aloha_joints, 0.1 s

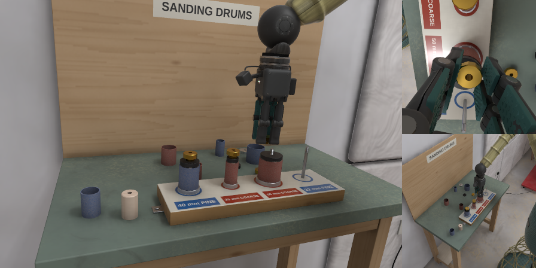R joints 150 45 16 128 -68 -51 -2, 564 -314 1008, 0 1 -100, 77 -63 0, 25. Torso joints 672. Camera 198 245 1180, 69 -67 -27, -68 -73 5
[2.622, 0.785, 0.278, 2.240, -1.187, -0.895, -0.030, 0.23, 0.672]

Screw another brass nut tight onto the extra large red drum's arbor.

[2.640, 0.801, 0.252, 2.255, -1.202, -0.892, -0.033, 0.14, 0.672]
